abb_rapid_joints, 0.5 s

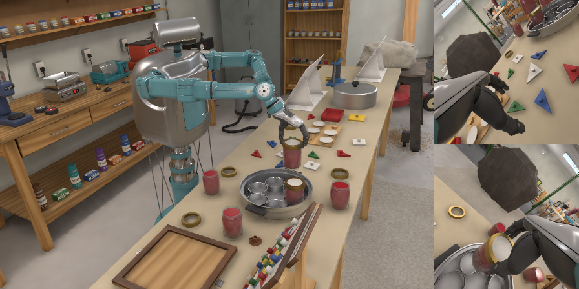R joints 106 24 -106 48 87 -54 30, 725 -244 234, 0 0 -100, 100 -2 0, 65, tips 14 5 124, 24 86 126, 7 85 126. L joints 86 58 -91 120 50 -58 54, 496 201 132, 0 0 -100, -95 32 0, 79, tips 15 0 124, 24 -93 126, 7 -94 125. Torso joints 302. Base. Camera 1085 -1378 818, -47 77 -44, 87 48 -8
T_ROB_R: MoveAbsJ [106.5,23.9,-105.5,47.8,86.6,-53.6,30.0], vmax, fine, tool0;
T_ROB_R: g_MoveTo 65.2;
T_ROB_R: Set_thumb [14.4,5.2,124.2];
T_ROB_R: Set_index [23.7,85.7,125.5];
T_ROB_R: Set_middle [6.8,85.2,125.5];
T_ROB_L: MoveAbsJ [85.8,57.9,-90.9,119.5,49.9,-58.4,53.5], vmax, fine, tool0;
T_ROB_L: g_MoveTo 78.5;
T_ROB_L: Set_thumb [15.0,0.3,124.3];
T_ROB_L: Set_index [23.8,-92.9,125.6];
T_ROB_L: Set_middle [6.7,-93.6,125.2];
Set_torso [301.6];
Set_base [0.0,0.0,0.0];

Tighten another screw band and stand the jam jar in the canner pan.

T_ROB_R: MoveAbsJ [103.7,22.9,-105.4,46.6,85.2,-51.3,30.8], vmax, fine, tool0;
T_ROB_R: g_MoveTo 50.4;
T_ROB_R: Set_thumb [17.2,42.2,118.2];
T_ROB_R: Set_index [21.7,65.8,123.5];
T_ROB_R: Set_middle [6.7,67.7,121.6];
T_ROB_L: MoveAbsJ [85.8,58.0,-90.9,119.7,49.9,-58.4,53.6], vmax, fine, tool0;
T_ROB_L: g_MoveTo 78.8;
T_ROB_L: Set_thumb [15.0,0.1,124.3];
T_ROB_L: Set_index [23.7,-92.9,125.6];
T_ROB_L: Set_middle [6.7,-94.4,124.7];
Set_base [0.0,0.2,0.0];
